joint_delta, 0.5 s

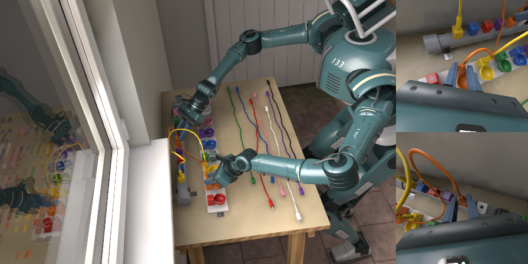R joints 85 13 -96 61 -112 39 30, 695 2 89, 61 35 -71, 50 -87 0, 21. L joints 85 54 -102 94 -109 30 21, 603 220 61, 61 -36 -71, -51 -86 1, 21. Torso joints 301. Base. Camera 604 1211 1182, 1 -74 -67, -99 9 -11

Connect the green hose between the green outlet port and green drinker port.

R511522500541491515522502 L511522504528502514501502 B500500500
